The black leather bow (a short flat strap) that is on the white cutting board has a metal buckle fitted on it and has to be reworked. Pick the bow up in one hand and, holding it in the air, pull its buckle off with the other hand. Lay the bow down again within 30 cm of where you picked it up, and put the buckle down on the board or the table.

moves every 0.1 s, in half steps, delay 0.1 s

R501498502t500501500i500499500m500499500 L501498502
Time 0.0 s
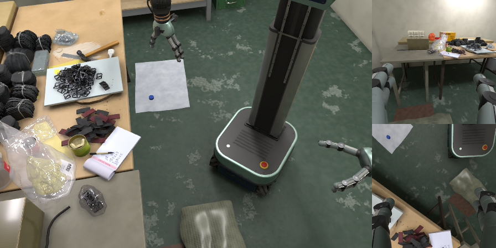C553 R474695493500600500581500442126t500425646i512574647m488574647e471596561 L600693354401513503503503600126t500575645i512426647m488426647e683653421

R493498503500506500500t500509500i500491500m500491500
R481498501501514502500t500512500i500488500m500488500e510522515
R468498502499524503500t500511499i500489499m500489499e513534516
R456498503498532501500t500508499i500490499m500490499e513536516
R450498505500536500500t500506500i500489500m500489500
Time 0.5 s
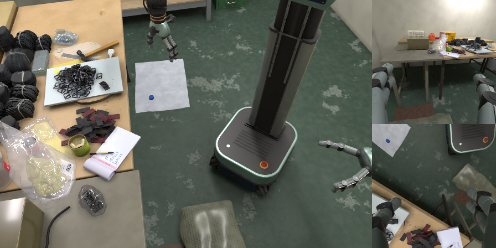C553 R469695493499600500573500432105t500438646i512560647m488560647e473599563 L600693354401514503503503600126t500575645i512426647m488426647e683653421

R449500503501536502500t500506500i500488500m500488500
R449498501499536503500t500506500i500488500m500488500
R451498502499536503500t500507500i500488500m500488500
R449498503501536502500t500508500i500488500m500488500
R451498500500536500500t500509500i500488500m500488500
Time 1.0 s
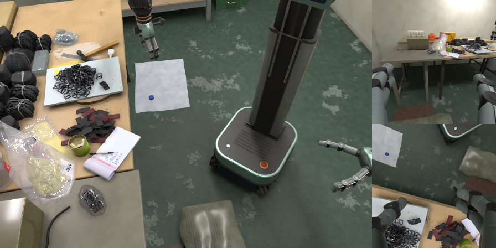C553 R455695493499600500546501411078t500448646i512543647m488543647e477612566 L600693354401514503503503600126t500575645i512426647m488426647e682653421

R449498501500536500500t500509500i500488500m500488500
R451498502501536502500t500509500i500495500m500495500
R451498502501536502500t500509500i500495500m500495500
R449496503501536502500t500511500
R449496501500536500500t500503500i500497500m500497500
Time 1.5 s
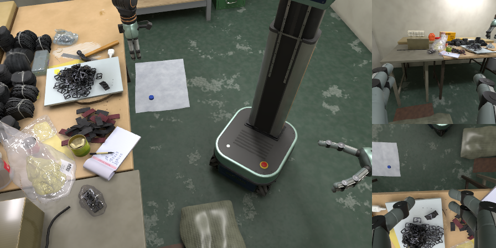C553 R441695494499600501514501401053t500461646i512531647m488531647e480626563 L600693354401514503503503600126t500575645i512426647m488426647e682653421

R451498500500536500500t500512498i500489498m500489498
R451498502500536500500t500503500i500499500m500499500
R451496502501536502500t500512497i500493498m500493498
R452496500501536502500t500500501i500505501m500505501
R452496500500536500500i500504501m500504501
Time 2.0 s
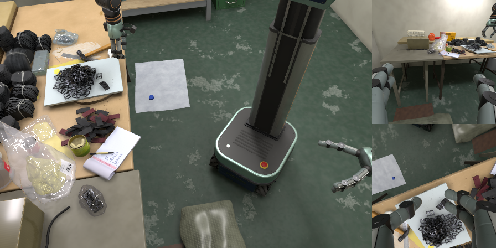C553 R428695493500600501480501402034t500473644i512524645m488524645e480634554 L600693354401514503503503600126t500575645i512426647m488426647e683653421

R451496500502536499500
R453496502502536499500
R455496501500536500500t500499500
R453494502501536502500
R453494502503536501500
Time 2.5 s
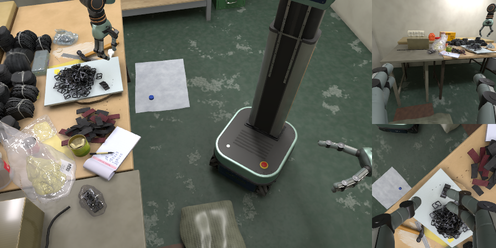C553 R414694493502600501448502414041t500470646i512529647m488529647e477638541 L600693354401514503503503600126t500575645i512426647m488426647e683653421

R454494499503536501500
R461494499501532502500
R466494501501528502500
R473494502501522502500
R482494503501516502500
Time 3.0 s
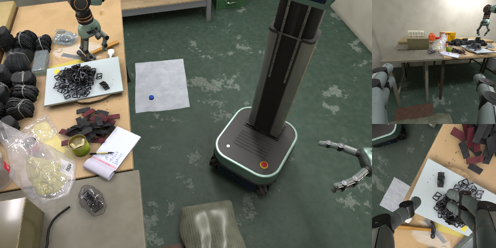C553 R403693493503600502425503434042t500470646i512529647m488529647e473636528 L600693354401514503503503600126t500575645i512426647m488426647e683653421

R490496502500510500500
hold
hold
R503498503501500502500
hold
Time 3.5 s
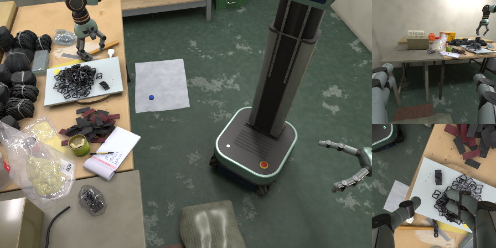C553 R401693493503600502421503438042t500470646i512529647m488529647e472634525 L600693354401514503503503600126t500575645i512426647m488426647e683653421

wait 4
R501496502
hold
hold
hold
R503502501 L503502501
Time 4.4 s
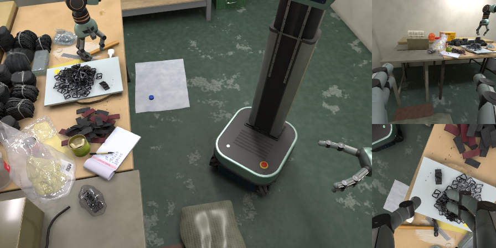C553 R401693493502600502421503438042t500470646i512529647m488529647e472635525 L600693354401514503503503600126t500575645i512426647m488426647e683653421

R503512501e500516500 L503514501e499516498
R503528501e500532500 L501528502e500534500
R503540501e499542498 L501540502e497544499
R501550502e500544496 L503550501e491548499
R501548502e500542496 L502550499e491548499
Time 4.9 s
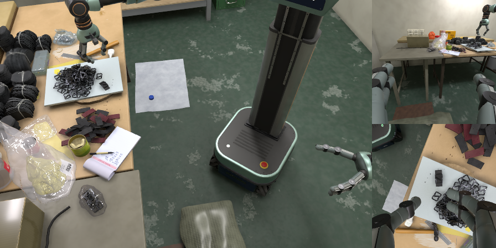C553 R401700493502600502421503438042t500470646i512529647m488529647e472640525 L600701354401514503503503600126t500575645i512426647m488426647e682659421

R503542501e499542498 L501544502e496546500
R503536501e499540498 L501536502e500542500
R503538501e499542498 L503536501e500542500
R501538502e499540498 L503538501e499542498
R501538502e499542498 L501540502e498544501
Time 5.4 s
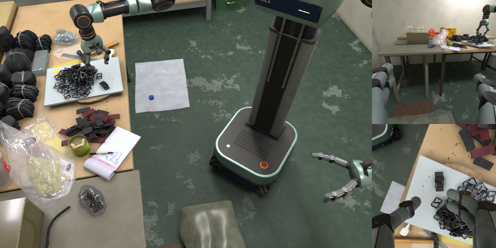C553 R401712493502600502421503438042t500470646i512529647m488529647e472652525 L600713354401514503503503600126t500575645i512426647m488426647e682670421

R503540501e499542498 L501540502e497544499
R503540501e499542498 L501540502e497542499
R503532501e499540498 L501532502e502538499
R501518502e498530501 L501518502e508528499
hold
